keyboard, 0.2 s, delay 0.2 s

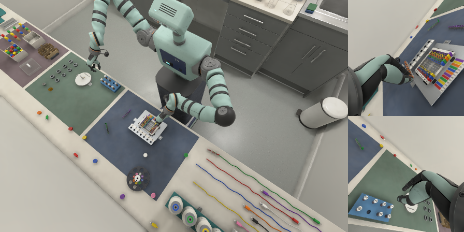R -519 810 668, 0 100 0, -80 0 -60, 8, tips 12 24 105, 13 53 105, 5 36 63. L -108 910 331, -12 99 -9, 71 15 69, 0, tips 13 -34 105, 13 -46 106, 5 -37 55. Base. Camera 1012, -2 92 38, 100 2 0

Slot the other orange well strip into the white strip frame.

R> a1 w1 L> a21 f19 w17 k1 q6 j1
